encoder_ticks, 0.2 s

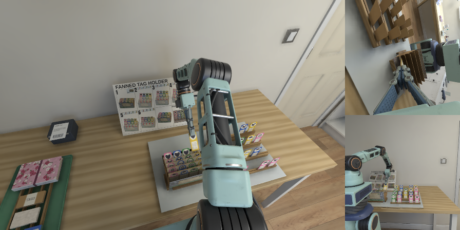R joints 17 67 16 61 -18 101 -90, 463 -108 160, -72 0 -69, -69 1 72, 0. Torso joints 444. Base. Head -15 45. Camera -2 114 783, 68 -18 -71, -26 -97 0
2245,2808,2226,2739,1840,3196,1023,0,444,0,0,2048,1877,2561

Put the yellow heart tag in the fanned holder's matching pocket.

2247,2813,2225,2748,1839,3182,1024,0,444,0,0,2048,1878,2561
